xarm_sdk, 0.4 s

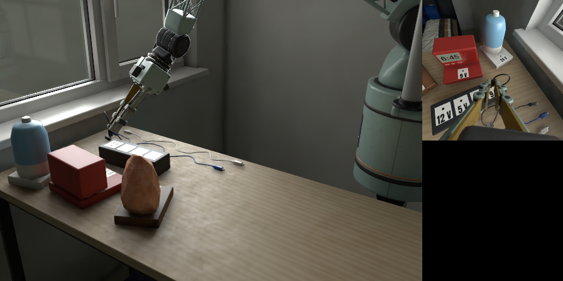R 815 516 128, 30 56 -77, 88 -48 0, 12. Base. Camera -177 1412 643, 51 -76 -40, -83 -56 1
arm.set_servo_cartesian([815.4, 515.7, 128.4, -179.9, -39.8, 61.5])
arm.set_gripper_position(56)
base.move(0.0, 0.0, 0.0)

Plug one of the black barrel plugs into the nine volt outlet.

arm.set_servo_cartesian([813.2, 517.8, 106.0, -179.9, -39.8, 61.6])
arm.set_gripper_position(31)
base.move(-0.1, 0.1, 0.0)
